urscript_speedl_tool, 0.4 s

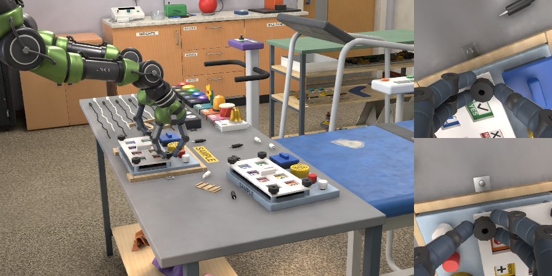R -126 521 1524, -9 100 -2, -96 -9 -27, 19, tips 0 -18 146, 12 16 147, -12 18 147. L -201 521 1748, -9 100 2, 98 9 -16, 19, tips 0 20 145, 12 -16 147, -12 -17 147. Base. Camera 1387, -1 30 95, 100 3 0

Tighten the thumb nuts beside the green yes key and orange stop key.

speedl(in_tool([0.004, 0.002, 0.003, -0.01, -0.14, 1.53]), a=5) # right
rq_move(254) # right
set_thumb([0.000, 0.030, -0.013]) # right
set_index([0.000, -0.015, -0.007]) # right
set_middle([0.000, -0.024, -0.009]) # right
speedl(in_tool([-0.004, -0.003, 0.002, 0.00, 0.14, 1.52]), a=5) # left
rq_move(255) # left
set_thumb([0.000, -0.041, -0.014]) # left
set_index([0.000, 0.025, -0.010]) # left
set_middle([0.000, 0.020, -0.010]) # left
set_base([0.000, 0.000, 0.000])
